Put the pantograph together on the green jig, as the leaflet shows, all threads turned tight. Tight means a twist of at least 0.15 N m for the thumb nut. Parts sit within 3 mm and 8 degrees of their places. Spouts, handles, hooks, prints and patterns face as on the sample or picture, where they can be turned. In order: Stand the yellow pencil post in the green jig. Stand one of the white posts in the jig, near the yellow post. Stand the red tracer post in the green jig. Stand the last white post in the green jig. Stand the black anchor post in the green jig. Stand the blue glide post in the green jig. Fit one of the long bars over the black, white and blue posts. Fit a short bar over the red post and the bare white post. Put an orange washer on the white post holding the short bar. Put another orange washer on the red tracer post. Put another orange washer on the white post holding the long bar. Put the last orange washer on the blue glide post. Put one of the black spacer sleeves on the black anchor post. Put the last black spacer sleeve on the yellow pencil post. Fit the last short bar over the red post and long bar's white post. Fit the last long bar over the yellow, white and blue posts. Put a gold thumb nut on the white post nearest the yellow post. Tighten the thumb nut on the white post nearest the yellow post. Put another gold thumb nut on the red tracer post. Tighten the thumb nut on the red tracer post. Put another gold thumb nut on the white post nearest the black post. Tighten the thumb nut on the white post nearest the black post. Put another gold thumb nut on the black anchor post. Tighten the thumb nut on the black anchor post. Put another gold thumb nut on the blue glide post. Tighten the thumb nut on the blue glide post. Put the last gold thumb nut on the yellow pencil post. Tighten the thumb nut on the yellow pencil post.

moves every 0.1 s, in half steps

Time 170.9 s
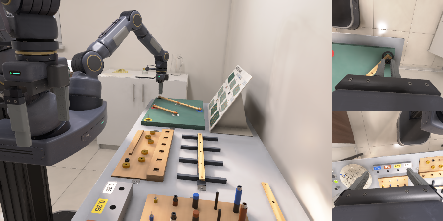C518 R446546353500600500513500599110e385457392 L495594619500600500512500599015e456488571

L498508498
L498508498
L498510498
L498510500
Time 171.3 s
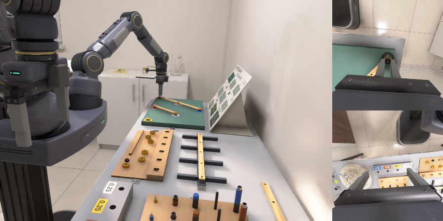C518 R446546353500600500513500599110e385457392 L495596619500600500512500599015e456489571

L498510500
L498506500
hold
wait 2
L498498498500500500510
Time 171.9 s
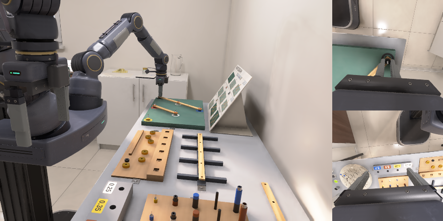C518 R446546353500600500514500599110e385457392 L495598619500600500512500599015e456490572

hold
hold
hold
hold
hold
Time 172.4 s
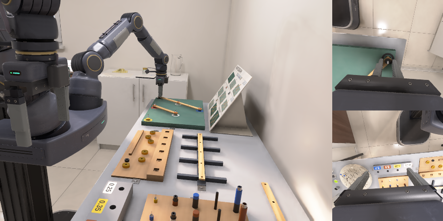C518 R446546353500600500513500599110e385457392 L495598619500600500512500599025e456490572

L500482500
L498466496
L495454472
L490454442
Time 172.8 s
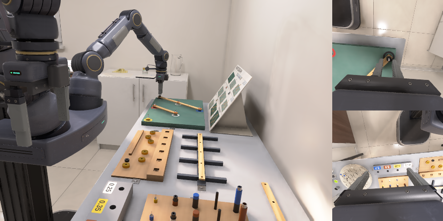C518 R446546353500600500513500599110e385457392 L495593618500600500512500599025e455486569

L486468418
L487484400
L485494394
L483498393
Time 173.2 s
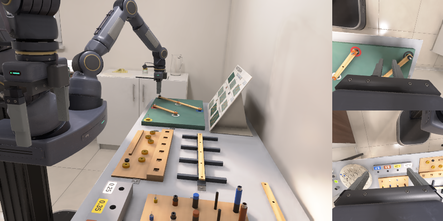C518 R446546353500600500514500599110e385457392 L493588599500600500512500599025e450474560

L485500394
L485498394
L485498398
L485498396
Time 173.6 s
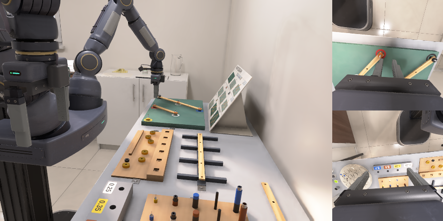C518 R446546353500600500513500599110e385457392 L489588573500600500512500599025e446467552

L485500394
L485500396
L485498392
L485498396
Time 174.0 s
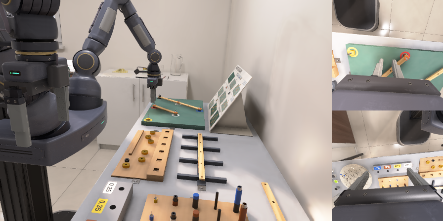C518 R446546353500600500513500599110e385457392 L487588550500600500512500599025e444463545

L485500396
L485500398
L485498396
L485498394
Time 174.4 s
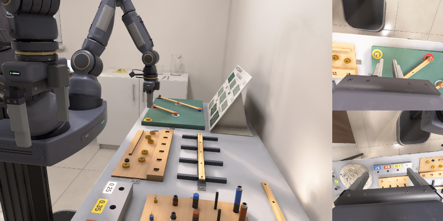C518 R446546353500600500513500599110e385457392 L484588530500600501512499599025e446461537

L485500392
L485500396
L485498394
L483498393
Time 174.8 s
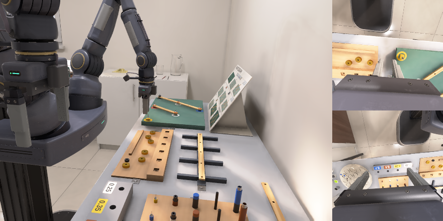C518 R446546353500600500513500599110e385457392 L481588503500600501512499599025e450461526

L485500396
L485500396
L485498396e518506439
L485498398e514508438
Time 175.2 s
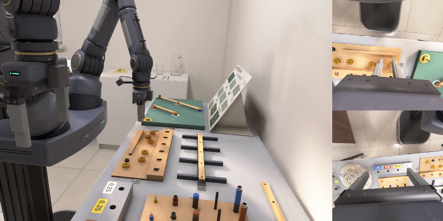C518 R446546353500600500513500599110e385457392 L478588480500600501512499599025e454461512

L485500396e510512432
L485500394
L485498394
L485498398
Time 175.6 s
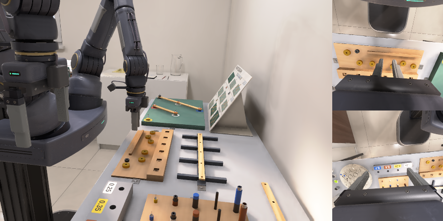C518 R446546353500600500514500599110e385457392 L475588460500600501512499599025e455464496

L485502398
L485506400
L487522412
L488538428
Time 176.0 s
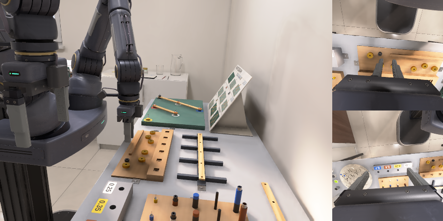C518 R446546353500600500514500599110e385457392 L472590435500600501512499599025e455470480

L495542462
L498534488
L498520500
hold
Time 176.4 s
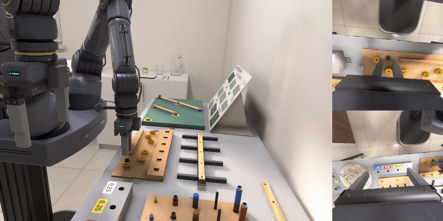C518 R446546353500600500513500599110e385457392 L471598429500600500512500599025e457475473

hold
L500498504
hold
hold
hold
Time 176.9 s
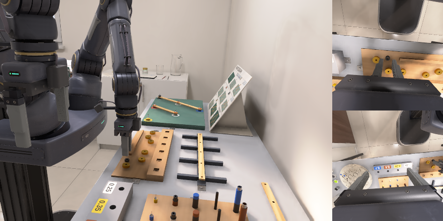C518 R446546353500600500514500599110e385457392 L471598430500600500512500599025e457475473

L500500506
hold
hold
hold
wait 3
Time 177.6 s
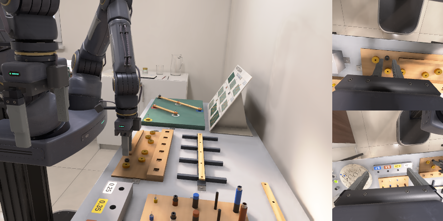C518 R446546353500600500513500599110e385457392 L471598430500600500512500599025e457475473

L498508500
L498518500
L498526500
L498528500
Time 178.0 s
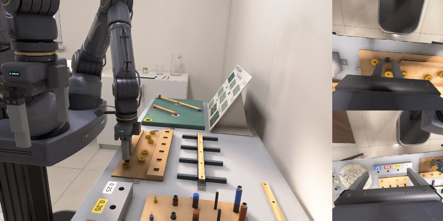C518 R446546353500600500513500599110e385457392 L471602430500600500512500599025e458477471

L498522502
L498514502
hold
hold
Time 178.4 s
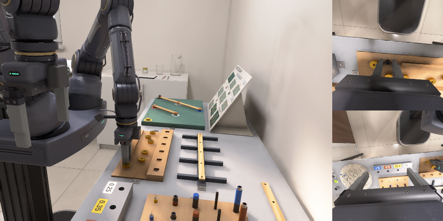C518 R446546353500600500513500599110e385457392 L471605430500600500512500599025e458480469

L500498502500500500475
hold
L498500502
hold
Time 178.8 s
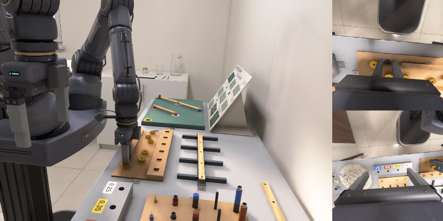C518 R446546353500600500514500599110e385457392 L471605430500600500512500599017e459480469

hold
hold
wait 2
L498482502
L498464502
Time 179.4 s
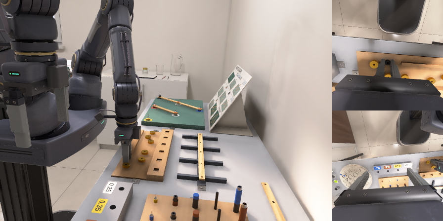C518 R446546353500600500513500599110e385457392 L471604430500600500512500599015e458479469

L500444508
L501432518
L505436548
L508450578
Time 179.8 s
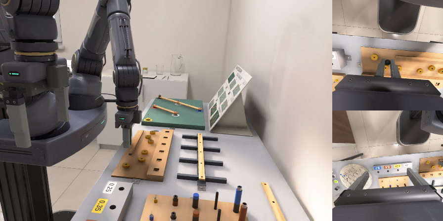C518 R446546353500600500513500599110e385457392 L472591434500600500512500599015e455470479

L511472598
L513490606500500500500
L513498606
L511500604
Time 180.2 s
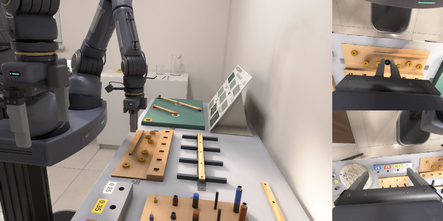C518 R446546353500600500513500599110e385457392 L474587453500600500512500599015e455464496

L511500604
L513500606
L513498608
L511498608
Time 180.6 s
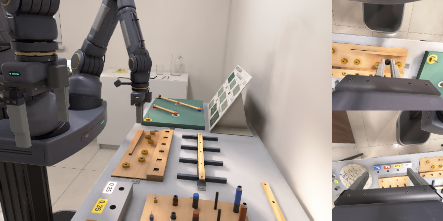C518 R446546353500600500514500599110e385457392 L477588476500600500512500599015e454461511

L511500606
L513500606
L513500606
L511500602
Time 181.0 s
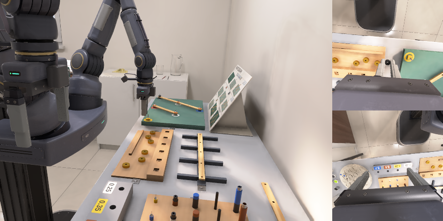C518 R446546353500600500514500599110e385457392 L480588502500600499512501599015e451461526

L511506596
L510514584
L506522556
L503526524
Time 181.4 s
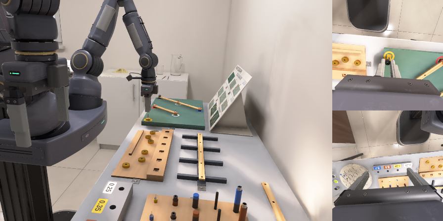C518 R446546353500600500514500599110e385457392 L482591520500600500512501599015e450462534

L500516506
hold
hold
hold
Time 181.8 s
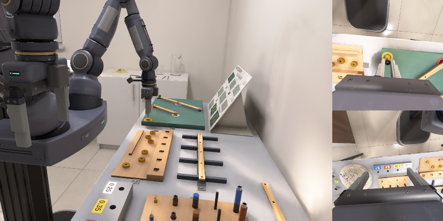C518 R446546353500600500513500599110e385457392 L483593520500600500512500599015e453463534

hold
hold
L498500498
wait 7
L500500500
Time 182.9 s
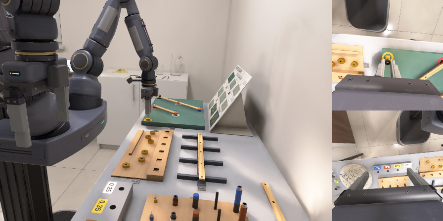C518 R446546353500600500514500599110e385457392 L482593520500600500512500599015e453463533

L500504500
L498508500
L498510502
L498510502
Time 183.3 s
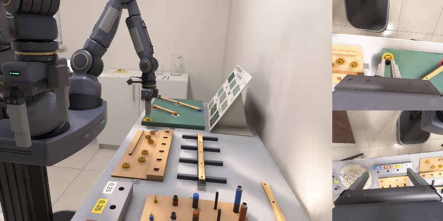C518 R446546353500600500513500599110e385457392 L483595520500600500512500599015e455464533

L498510502
L498510500
L498510500
L498510500
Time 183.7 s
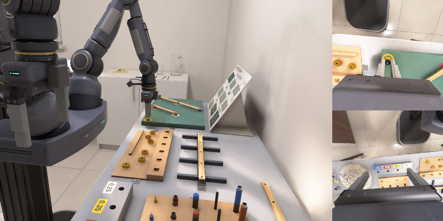C518 R446546353500600500513500599110e385457392 L483597520500600500512500599015e457465532

L500508500
L498510500
L498508502
hold
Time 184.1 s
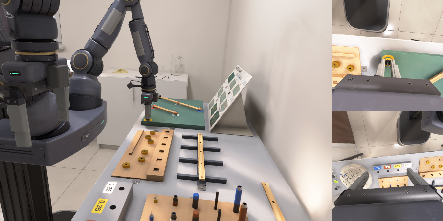C518 R446546353500600500513500599110e385457392 L483599520500600500512500599015e460466531

hold
hold
L498498500500500500510
hold
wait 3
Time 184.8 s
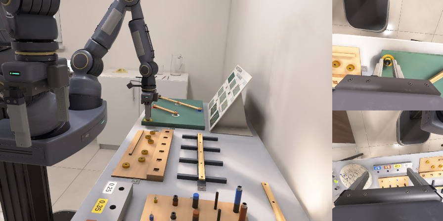C518 R446546353500600500514500599110e385457392 L483599520500600500512500599025e460466531

hold
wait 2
L498482500
L498466500500498498507
L498462500500490498500
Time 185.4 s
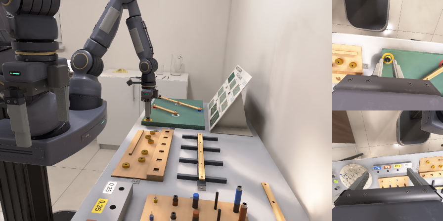C518 R446546353500600500513500599110e385457392 L483595520500600500511500599025e455464532

L498468502500482500500
L502470502500474500500
L506474500500470500500
L512476498500468500500
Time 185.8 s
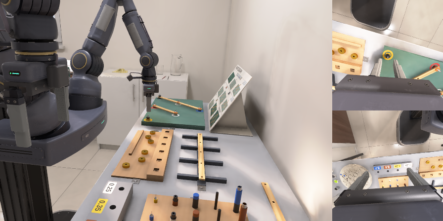C518 R446546353500600500514500599110e385457392 L484588520500600500490500599032e449461533

L518478499500466500500e490496506
L522482497500466500500e498500502
L526486497500464500500
L530490497498464500500
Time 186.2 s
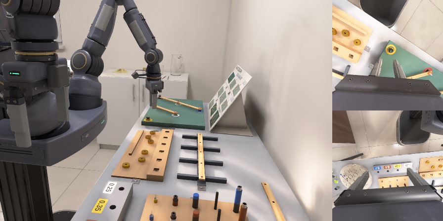C518 R446546353500600500513500599110e385457392 L488585519500600500467500595032e448461533

L530492497498464500500
L528496499500464500500
L526496497500464500500
L524498497500464500500
